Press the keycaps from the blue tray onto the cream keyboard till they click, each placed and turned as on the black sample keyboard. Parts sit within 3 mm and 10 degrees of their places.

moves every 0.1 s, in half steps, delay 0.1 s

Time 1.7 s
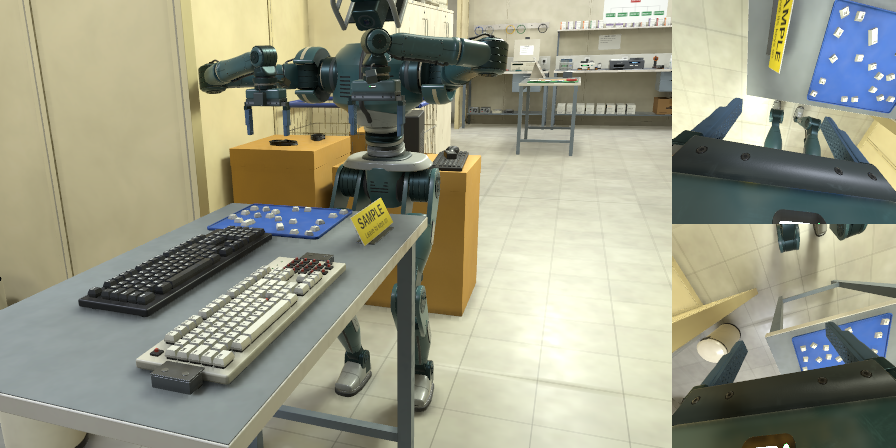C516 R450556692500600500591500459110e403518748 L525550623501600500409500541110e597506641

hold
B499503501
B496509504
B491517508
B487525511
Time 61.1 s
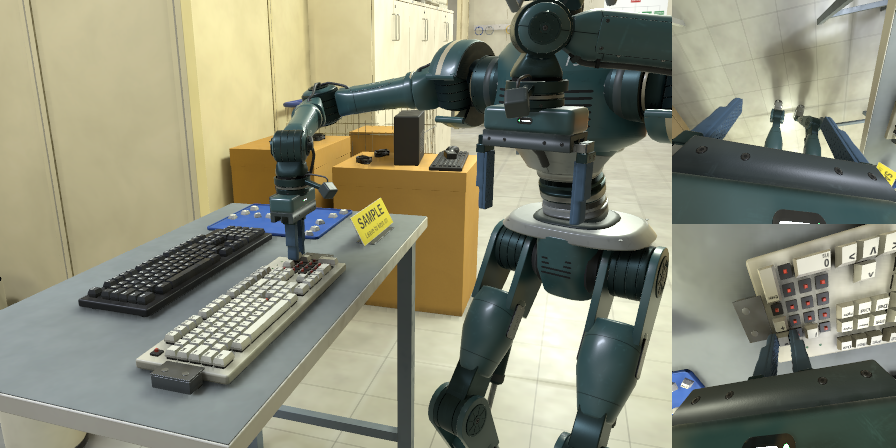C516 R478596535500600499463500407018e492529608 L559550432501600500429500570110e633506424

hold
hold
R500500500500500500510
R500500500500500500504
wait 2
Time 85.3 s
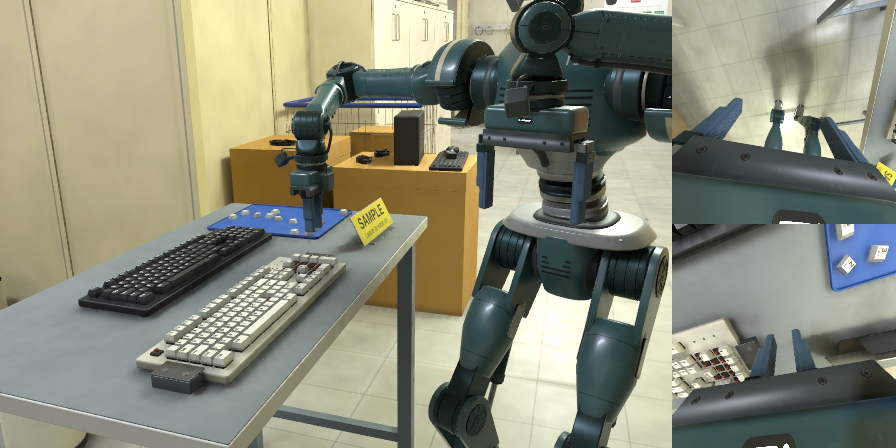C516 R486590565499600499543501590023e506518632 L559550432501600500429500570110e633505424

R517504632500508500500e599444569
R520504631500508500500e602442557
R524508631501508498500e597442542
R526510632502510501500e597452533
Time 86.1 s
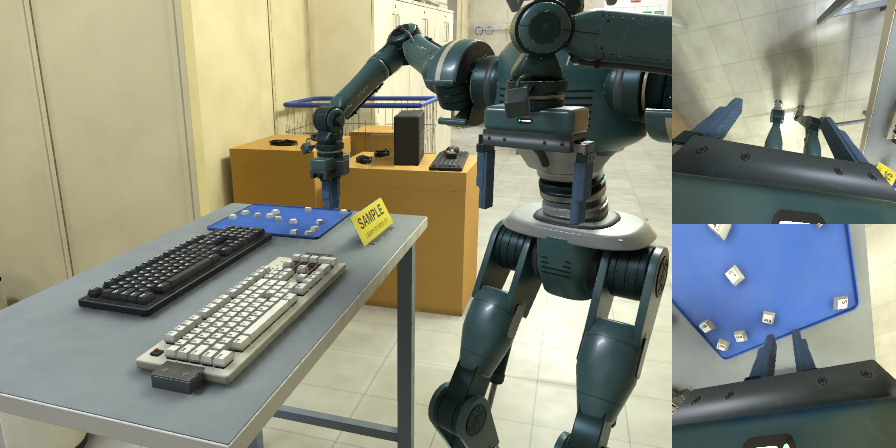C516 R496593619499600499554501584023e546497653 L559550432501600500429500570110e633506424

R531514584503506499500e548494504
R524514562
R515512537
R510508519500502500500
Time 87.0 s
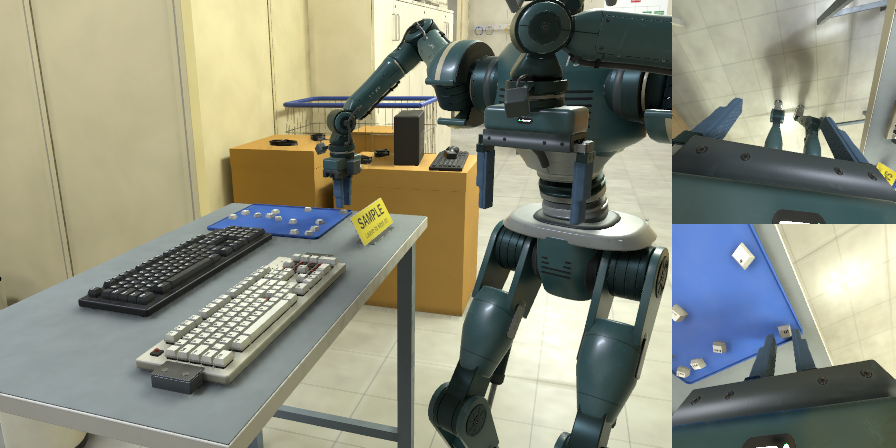C516 R503597637500600499558501582023e558494654 L559550432501600500429500570110e633506424

R499508502
R501514503
R501516503
R500514500
R500510500
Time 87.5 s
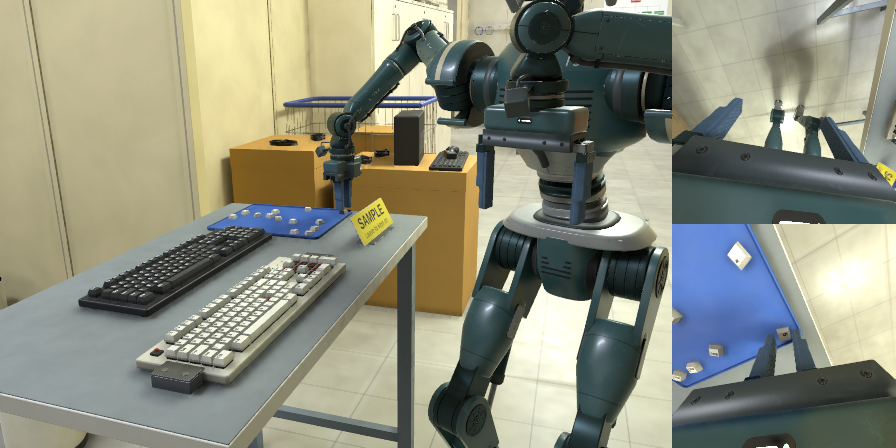C516 R503599637500600499558501582023e557495654 L559550432501600500429500570110e633506424

R499506497
R492504488
R485502479
R488500482
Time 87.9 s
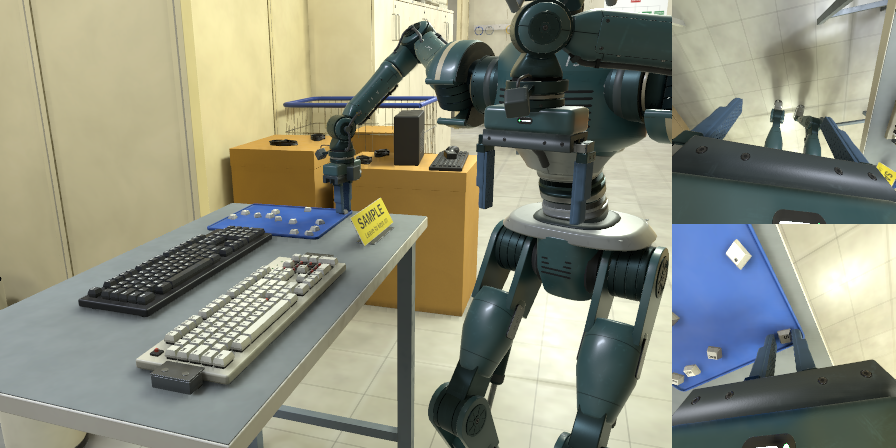C516 R502600636500600500558501582023e554496654 L559550432501600500429500570110e633506424

hold
R500506500
R501508503
R499508502
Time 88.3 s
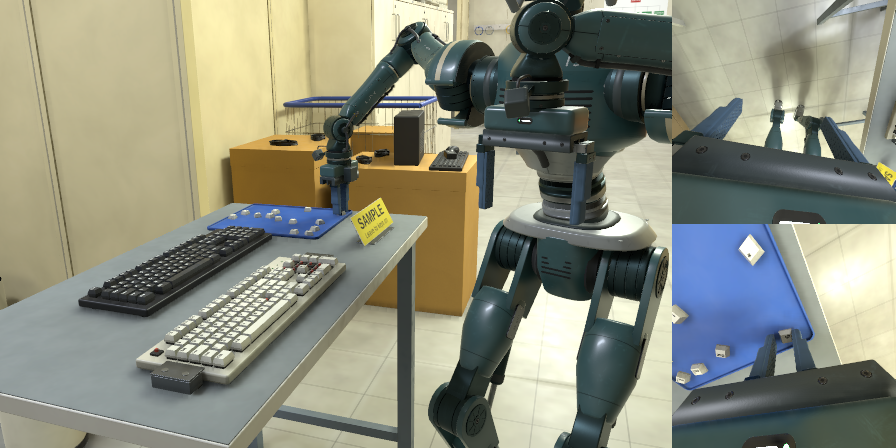C516 R501601634500600500558501582023e553496654 L559550432501600500429500570110e633506424

hold
R500502500
R500502500500500500491
hold
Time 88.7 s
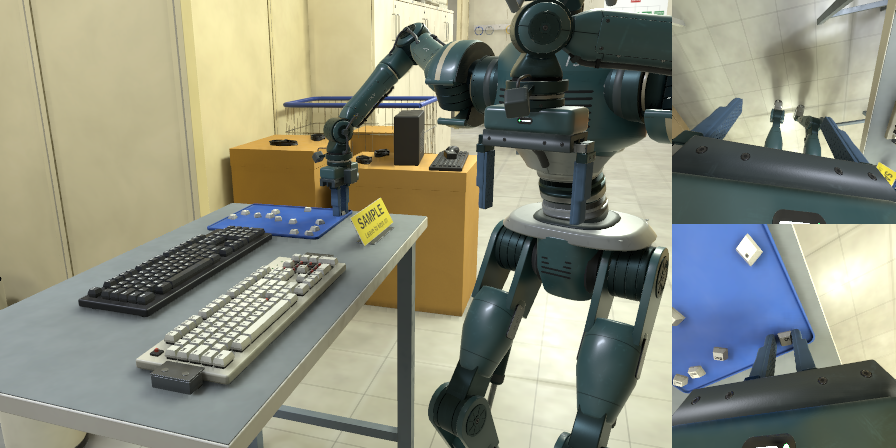C516 R501602634500600499558501582023e553496654 L559550432501600500429500570110e633506424

R500500500
hold
hold
R500500500500500500496
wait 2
R500484500
R499468497500498500500e519494501
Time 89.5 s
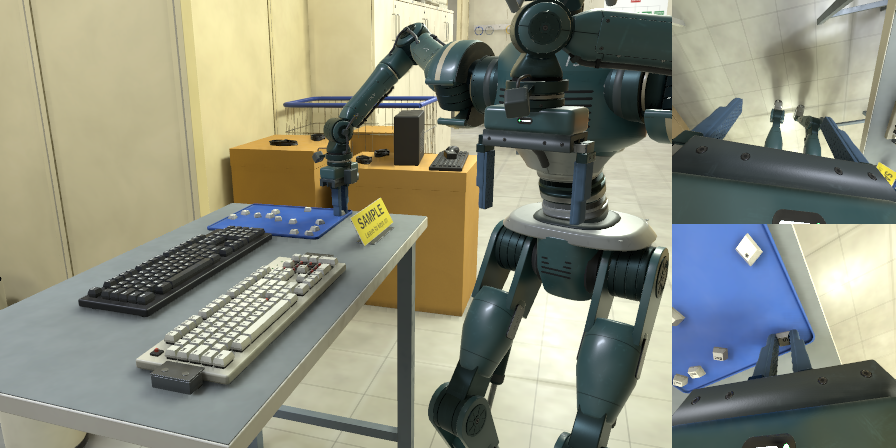C516 R501602634500600499558501582018e553496654 L559550432501600500429500570110e633506424

R490464477500488500500
R477470450500474500500
R467474417500458500500
R461476393500448500500
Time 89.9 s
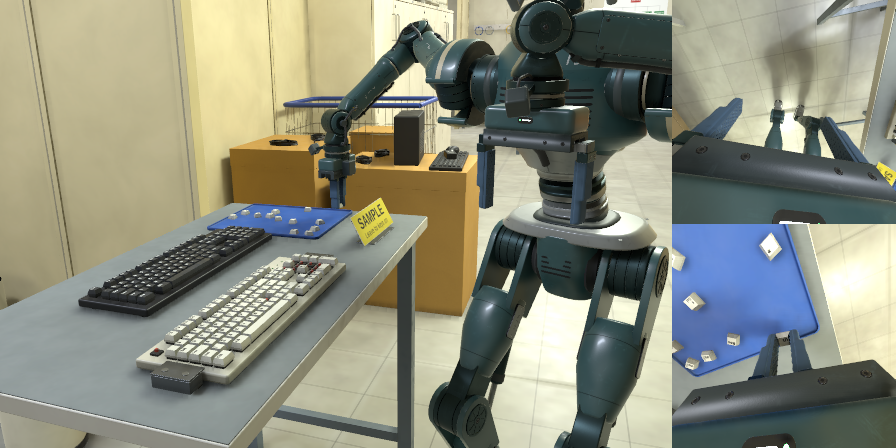C516 R499595629499600500550501586018e553495654 L559550432501600500429500570110e633505424

R462480376500442500500e423528488
R463484368498438499500e411540481
R466486361498436499500e401548472
R469488360500436500500e396552464
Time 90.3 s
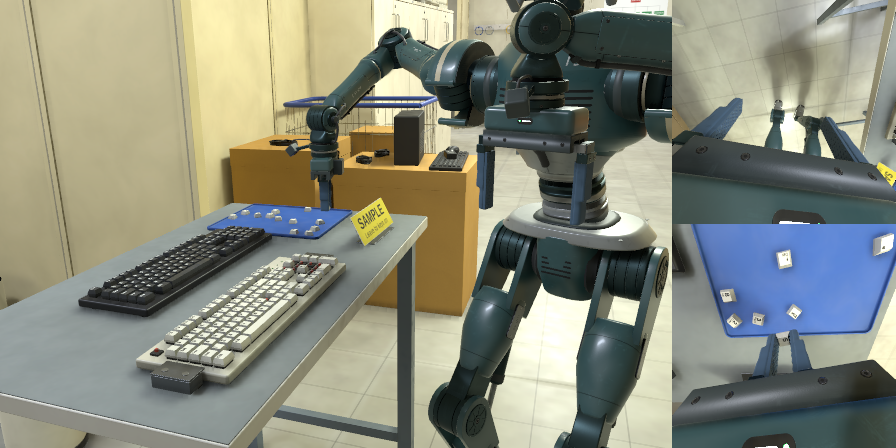C516 R491591605500600500511500599018e538500651 L559550432501600500428500570110e633506424

R473492359499436502500e395560451
R475496360499436502500
R480498360498438499500
R482500359498438499500
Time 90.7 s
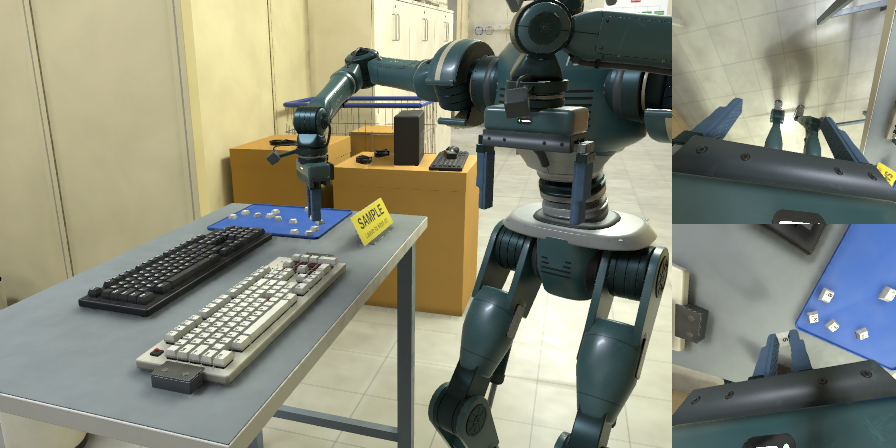C516 R485589572500600500460500591018e510515636 L559550432501600500429500570110e633506424

R487504357500436500500
R491506358499438502500
R495508368499442502500
R500512383499448502500e457536398
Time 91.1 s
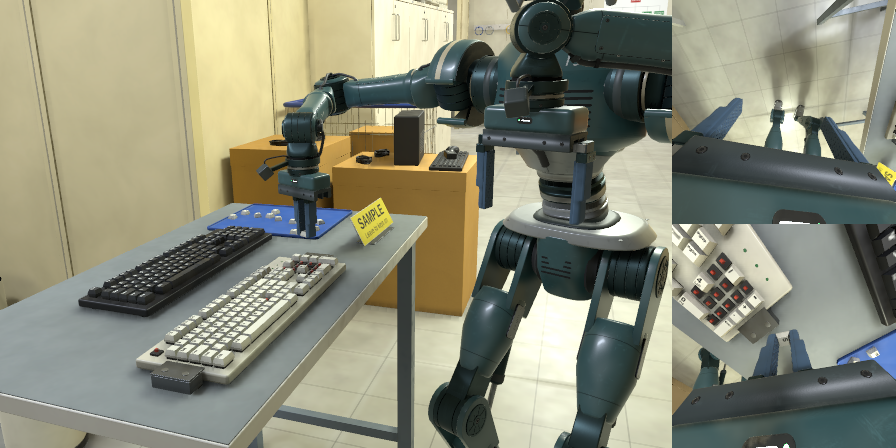C516 R482589546500600500427500568018e497526619 L559550432501600500429500570110e633506424

R502514406498456499500
R505514431498468499500
R504514458500480500500
R503510477499488502500
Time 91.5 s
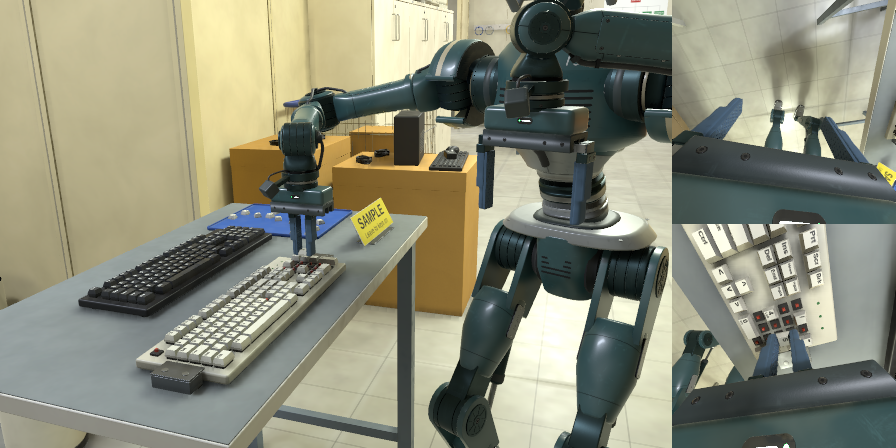C516 R483592525501600500409501542018e491532600 L559550431501600500429500570110e633506424

R501506492
hold
hold
hold
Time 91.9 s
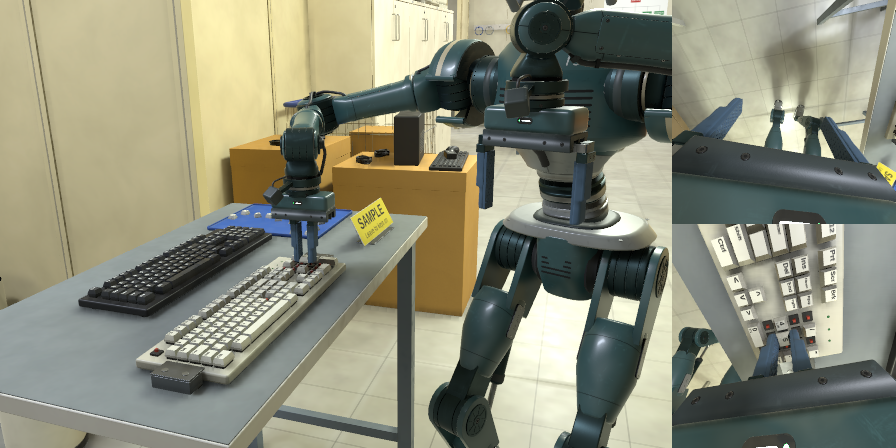C516 R483593522500600499407500537018e490534597 L559550432501600500429500570110e633506424

hold
R501506503
R503512503
R503514503
R501510503
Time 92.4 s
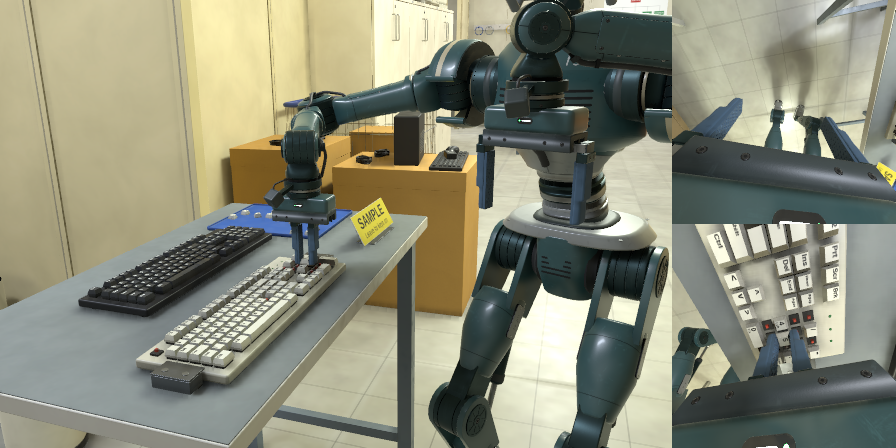C516 R484595523500600499407500537018e490534597 L559550432501600500429500570110e633506424

R500506500
hold
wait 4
R499500497
hold
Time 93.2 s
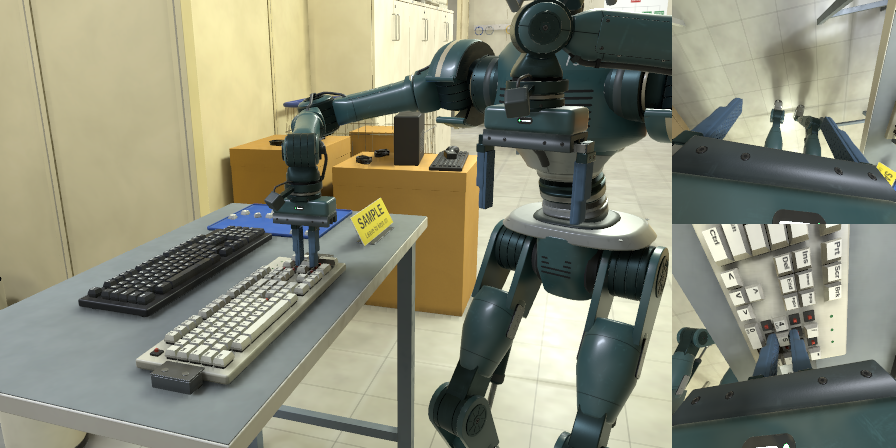C516 R484596523500600499407500537018e490534597 L559550432501600500429500570110e633506424

hold
hold
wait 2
R500500500500500500510
R500500500500500500504
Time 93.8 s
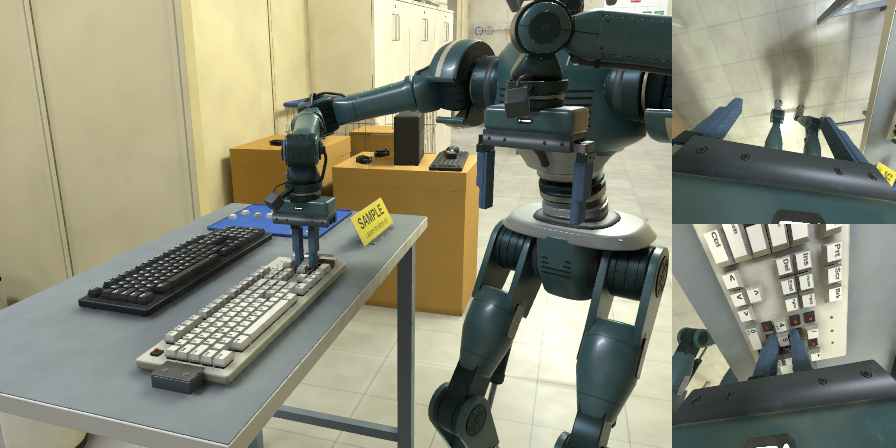C516 R484596522500600499407500537018e490534597 L559550432501600500429500570110e633506424

hold
hold
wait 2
R498492499
R497482501500500500479
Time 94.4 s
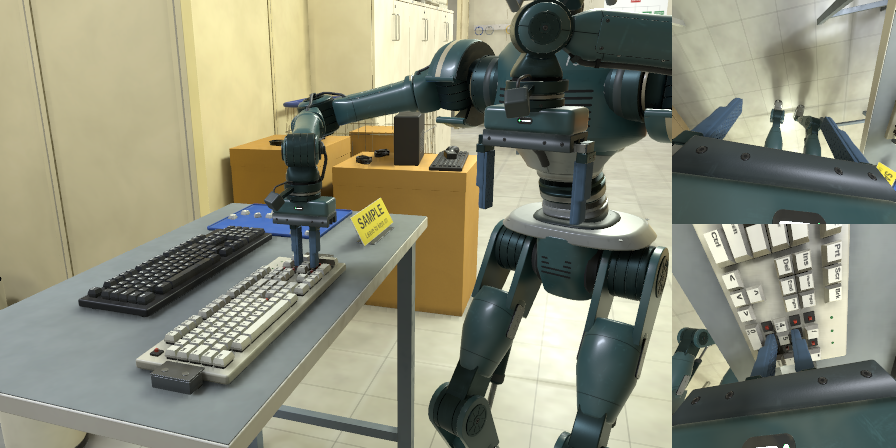C516 R484596522500600499407500537022e490534597 L559550432501600500429500570110e633506424

hold
R502494501
R502500501
R500502500
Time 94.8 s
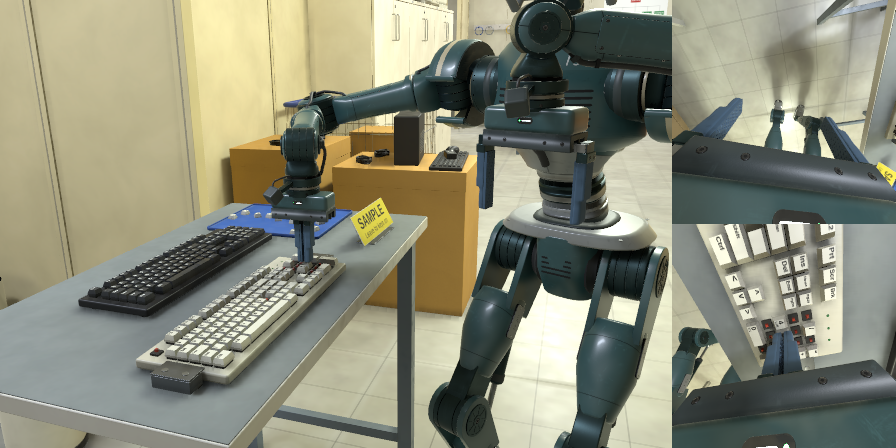C516 R483593523500600499407500537000e490534597 L559550432501600500429500570110e633506424

R500510500
R500518500
R500522500
R500530500
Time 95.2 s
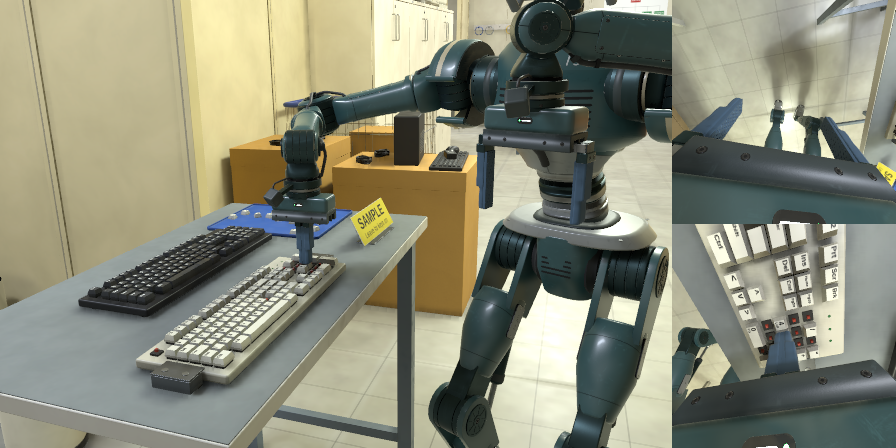C516 R483594523500600499407500537000e490534597 L559550432501600500429500570110e633506424

R500530500
R500530500
hold
hold
R500504500
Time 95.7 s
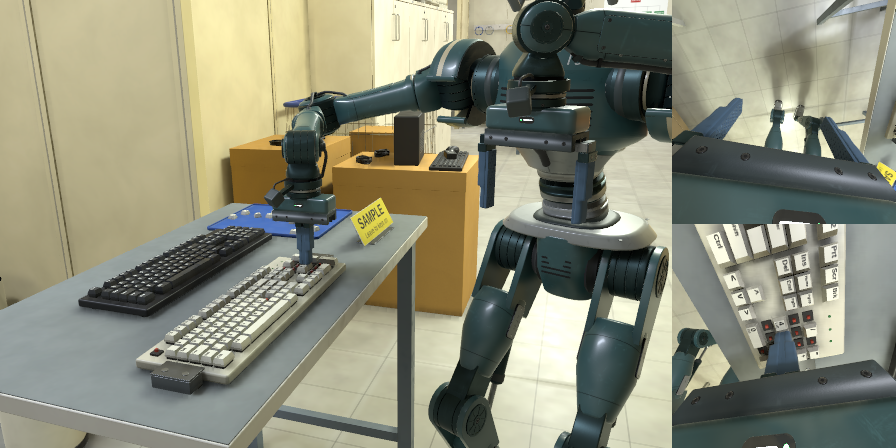C516 R483595523499600499407500537000e490534597 L560550432500600500429500570110e633506424

R498482504501500498523
R497474523
R493476549
R488488577500498500500
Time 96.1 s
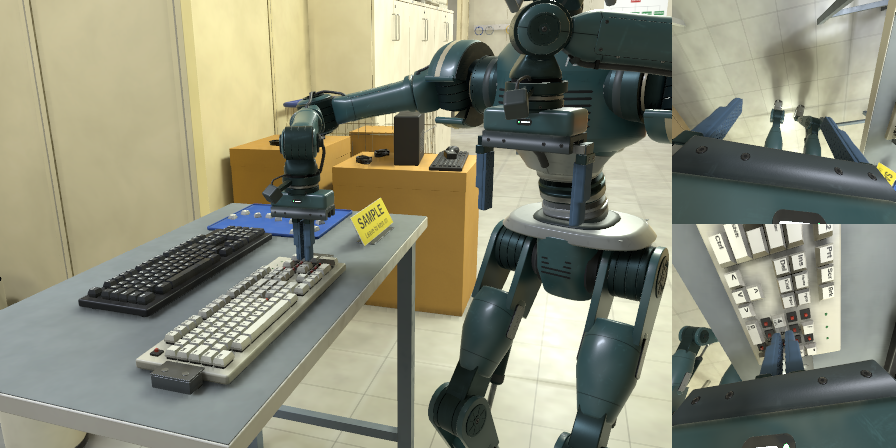C516 R483592524500600500407500537010e490533599 L559550431501600500428500570110e633506424

R485496595500496500500
R485500611500496500500
R485502617500496500500
R484504619500496500500
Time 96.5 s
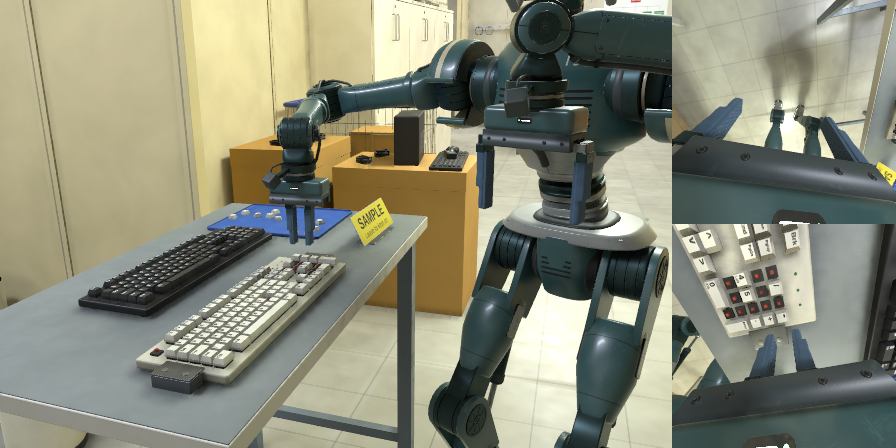C516 R480591546500600499406500534023e499525621 L559550432501600500429500570110e633506424

R482508618501496498500
R482512618501496498500
R482512618
R485512611500498500500
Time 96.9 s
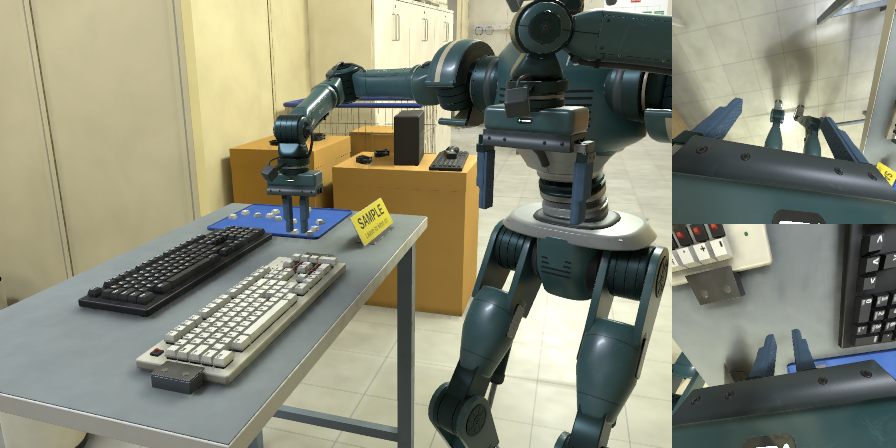C516 R476592571500600499405500532023e511515636 L559550432501600500429500570110e633506424

R487514601500496500500e549470539
R489514580
R491514559
R496512537502500501500
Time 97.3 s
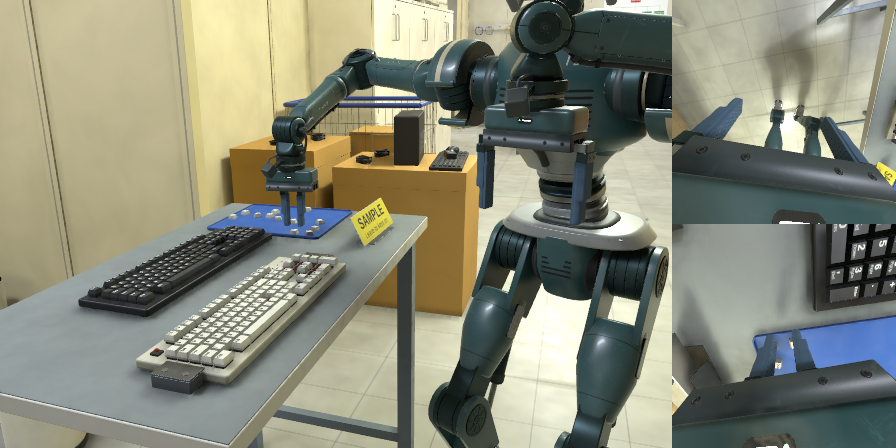C516 R473595590500600499405501530023e519510642 L559550432501600500429500570110e633506424

R496508520
hold
R499502502
hold
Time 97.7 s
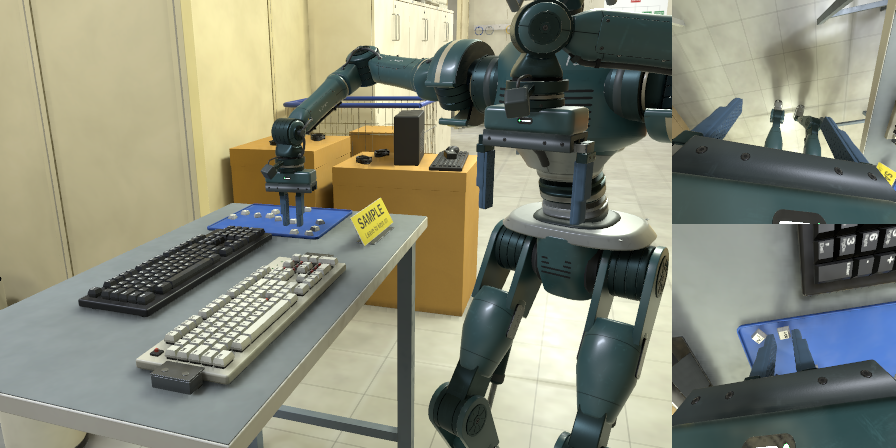C516 R473597594500600499405500530023e519509643 L559550432501600500429500570110e633506424

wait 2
R500508500
R502518501500502500500
R502522501
R502520501
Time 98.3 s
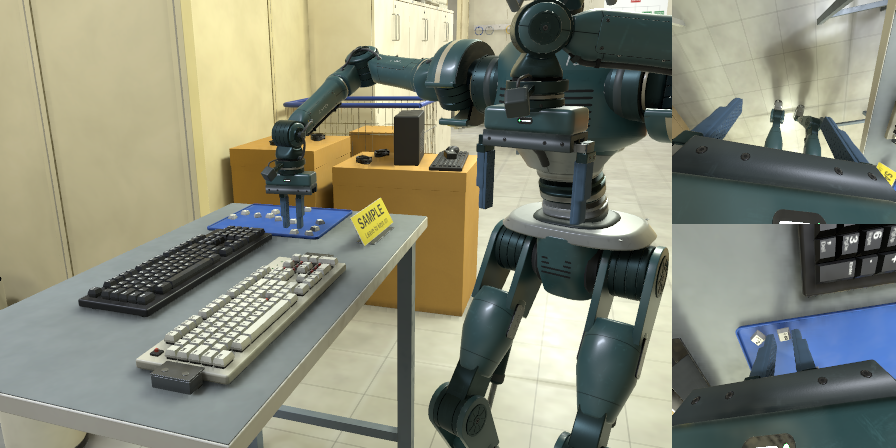C516 R473598594500600499405500530023e519509643 L559550432501600500429500570110e633506424

R500514500
R500508500
R500504500
hold
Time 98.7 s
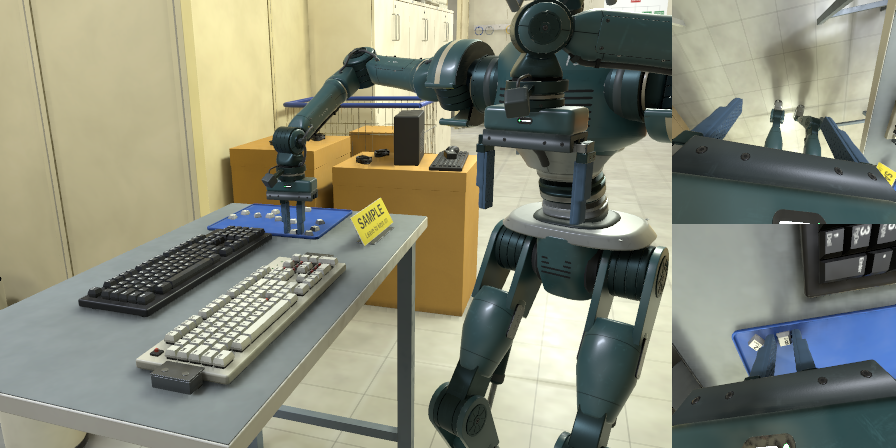C516 R473602594500600499405500531023e518510642 L559550432501600500429500570110e633506424

hold
R500500500500500500491
hold
hold
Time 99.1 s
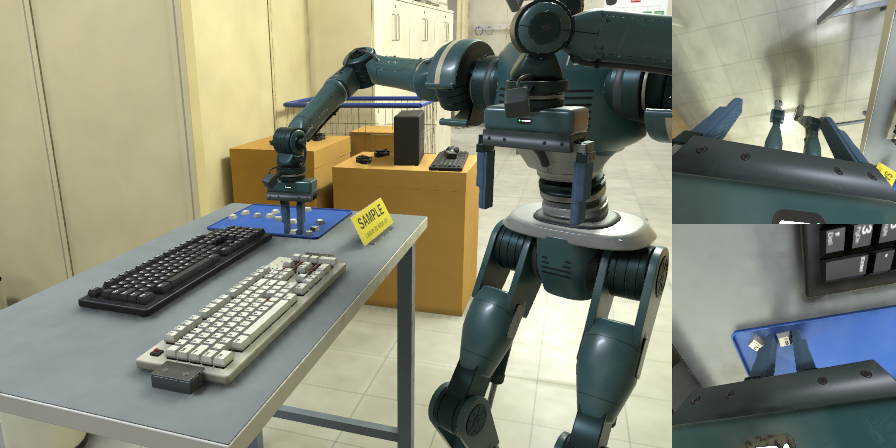C516 R473602594500600499405500531019e518510642 L559550432501600500429500570110e633506424

hold
hold
R498500499500500500496
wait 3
R500484500
R502466496500498500500
